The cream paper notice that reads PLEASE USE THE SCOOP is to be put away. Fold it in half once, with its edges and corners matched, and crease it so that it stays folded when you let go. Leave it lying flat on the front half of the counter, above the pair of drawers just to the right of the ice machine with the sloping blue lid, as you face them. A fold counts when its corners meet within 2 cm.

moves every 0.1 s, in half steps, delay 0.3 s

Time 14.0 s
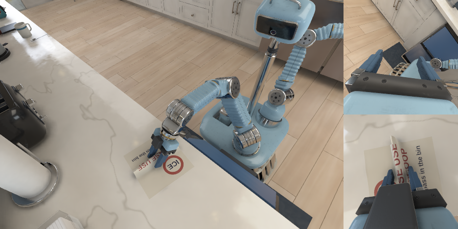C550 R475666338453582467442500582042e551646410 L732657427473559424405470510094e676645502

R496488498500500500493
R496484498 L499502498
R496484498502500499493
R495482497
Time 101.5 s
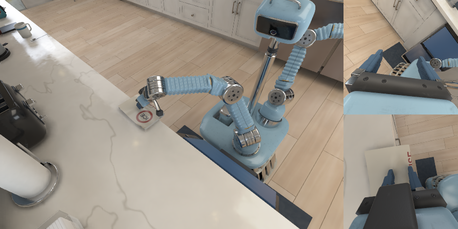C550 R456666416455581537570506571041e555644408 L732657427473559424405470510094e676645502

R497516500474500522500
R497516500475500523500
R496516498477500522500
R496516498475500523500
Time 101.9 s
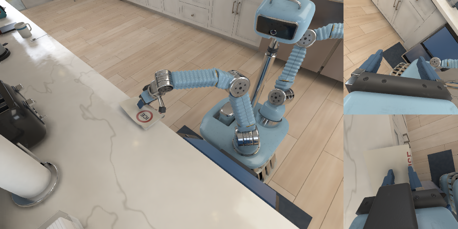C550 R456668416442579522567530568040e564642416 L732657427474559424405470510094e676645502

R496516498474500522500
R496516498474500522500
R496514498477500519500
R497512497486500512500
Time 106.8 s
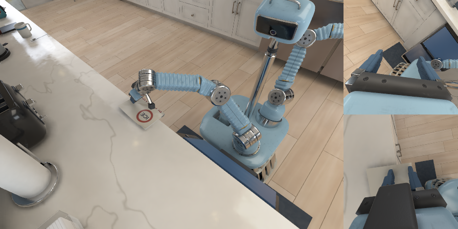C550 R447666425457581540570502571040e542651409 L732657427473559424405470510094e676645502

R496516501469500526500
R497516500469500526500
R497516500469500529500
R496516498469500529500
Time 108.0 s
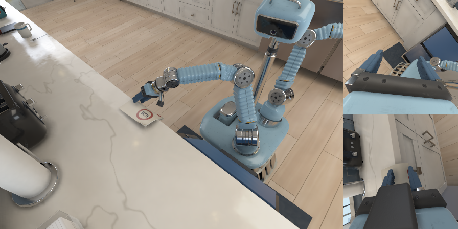C550 R447670425420560504552567553041e570644427 L732657427474559424405470510094e676645502

hold
R497508497502500499500
hold
hold
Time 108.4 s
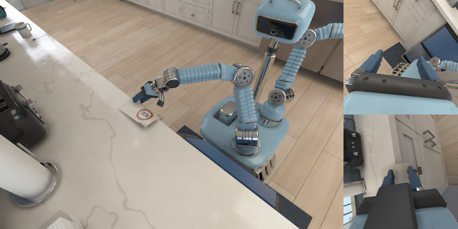C550 R447670426420560502552568552041e570645428 L732657427473559424405470510094e676645502

hold
hold
R496506498512500487500
R497502500523500475500
R497500500530500470500
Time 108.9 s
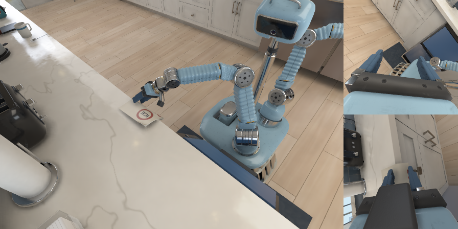C550 R447670425420559503552568553041e570644428 L732657427473559424405470510094e676645502

R497502500530500470500
R497502500530500470500
R494500500530500470500
R494500500530500470500
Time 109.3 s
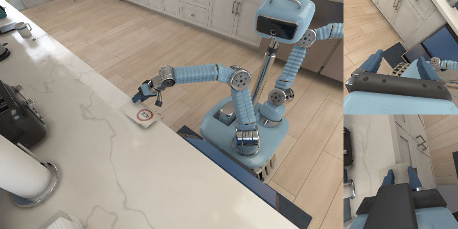C550 R448669426431571514562548562041e563644422 L732657427473559424405470510094e676645502

R494500500530500470500
R494500500531500471500
R492500496529500473500
R489500493526502478500
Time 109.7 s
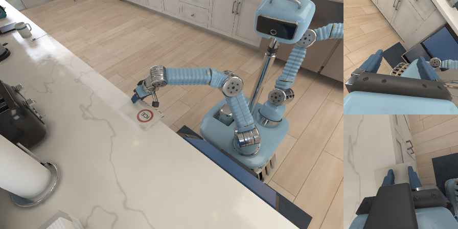C550 R448667426445579528568523569040e552646414 L732657427473559424405470510094e676645502

R485502489521502485500
R476502478516500491500
R467504467512500498500
R459506461508500504500
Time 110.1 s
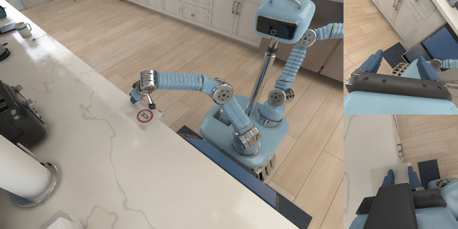C550 R447666425457580542570501571040e542651408 L732657427473559424405470510094e676645502

R455506456508500506500
R453506453508500509500
R453506451506498510500
R463506463504498507500
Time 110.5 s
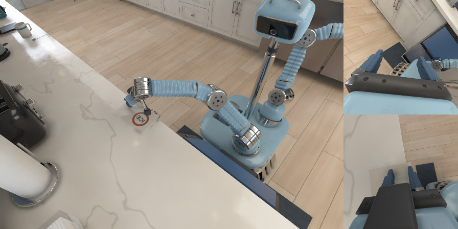C550 R441666418456576547571497571040e535655403 L732657427473559424405470510094e676645502

R476506481501500504500
R485502492
R489498496
R490484498
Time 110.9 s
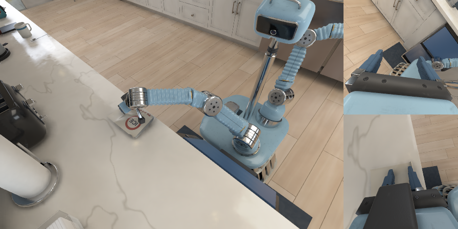C550 R435666411451572549570499571039e531659399 L732657427473559424405470510094e676645502

R494468500498498501506
R503460495497496500500
R514456488497494497523
R534454479495488494500
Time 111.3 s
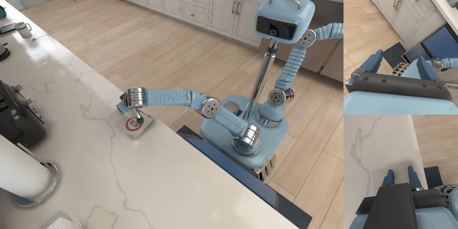C550 R434663411451572549570500571044e528661397 L731657427473559424405470510094e676645502

R554454471493482488534
R574450464490476485500
R577456458489474483500
R554470471493482488500
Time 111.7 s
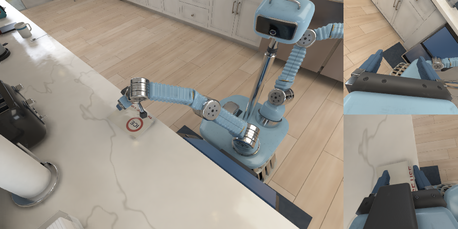C550 R442654408450576542564500577081e531658395 L732657427474559424405470510094e676645502

R518490485
R496502495497498497500
hold
hold
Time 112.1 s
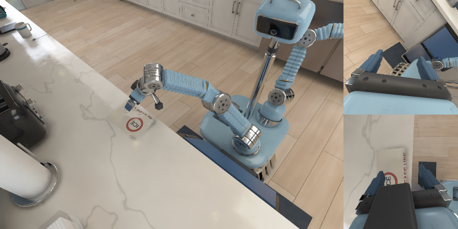C550 R453647402451581532554500584094e539652396 L732657427474559424405470510094e676645502

R511496488499488498500
R528494477500474497500e573456538
R544492471500466497500e590452542
R548494464499462496500
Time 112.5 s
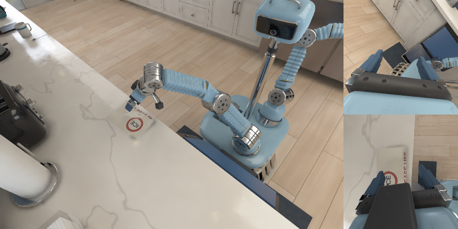C550 R454648402451582529551500586094e541651397 L731657427474559424405470510094e676645502

R553494463499460496500
R554492462499458496500
R556492464497458497500
R554492465497458497500
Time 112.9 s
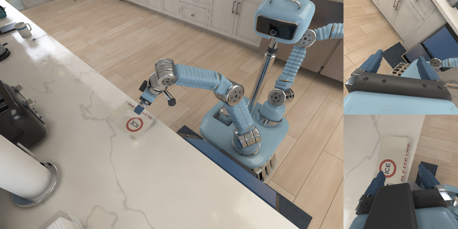C550 R464646395446583516528499596094e556644403 L732657427474559424405470510094e676645502

R541494474499468496500
R520496486
R502502496499496498500
hold
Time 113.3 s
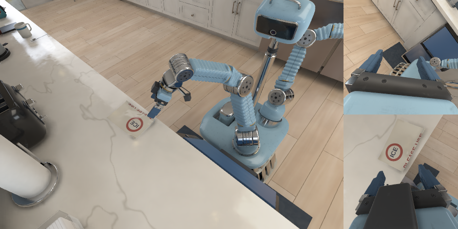C550 R475644389445584501501499600094e564642412 L732657427474559424405470510094e676645502

hold
R496502498
hold
hold
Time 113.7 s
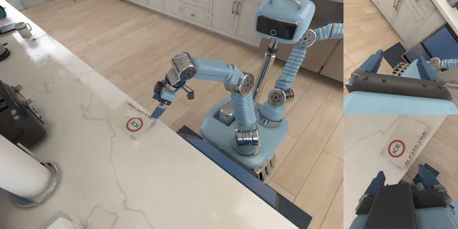C550 R476644388445584500499500600094e565642413 L732657427473559424405470510094e676645502

hold
hold
hold
hold
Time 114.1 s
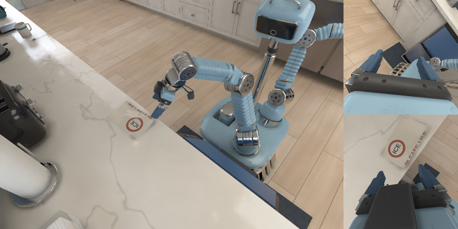C550 R476644388446584500500500600094e564642412 L732657427473559424405470510094e676645502

hold
hold
hold
hold
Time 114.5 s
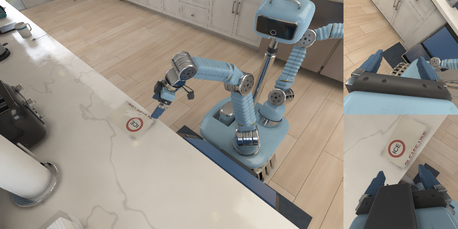C550 R476644388446584500500500600094e564642412 L732657427473559424405470510094e676645502

done
